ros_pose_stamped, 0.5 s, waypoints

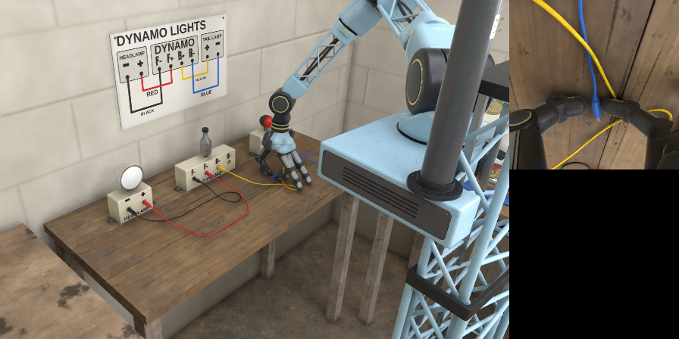R 662 -110 853, -4 10 -99, -97 -22 1, 20, tips 0 -22 157, 30 125 157, 0 21 160, -30 125 157. Base. Camera -369 865 1692, 66 -56 -50, -64 -77 3
pose: {position: {x: 0.6619, y: -0.1100, z: 0.8533}, orientation: {x: -0.781, y: 0.622, z: 0.046, w: 0.029}}
gripper: {position: 0.0199}
thumb: {thumb_x: 0.0000, thumb_y: -0.0224, thumb_z: 0.1572}
index: {index_x: 0.0303, index_y: 0.1247, index_z: 0.1569}
middle: {middle_x: 0.0000, middle_y: 0.0208, middle_z: 0.1595}
ring: {ring_x: -0.0303, ring_y: 0.1246, ring_z: 0.1570}
base: {forward: 0.0000, left: 0.0000, turn_left: 0.000}

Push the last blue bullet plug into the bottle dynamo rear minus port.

pose: {position: {x: 0.6619, y: -0.1105, z: 0.8521}, orientation: {x: -0.781, y: 0.622, z: 0.047, w: 0.028}}
gripper: {position: 0.0061}
thumb: {thumb_x: 0.0000, thumb_y: -0.0160, thumb_z: 0.1574}
index: {index_x: 0.0303, index_y: 0.1253, index_z: 0.1561}
middle: {middle_x: 0.0000, middle_y: 0.0124, middle_z: 0.1597}
ring: {ring_x: -0.0303, ring_y: 0.1254, ring_z: 0.1562}
base: {forward: 0.0002, left: 0.0000, turn_left: 0.001}
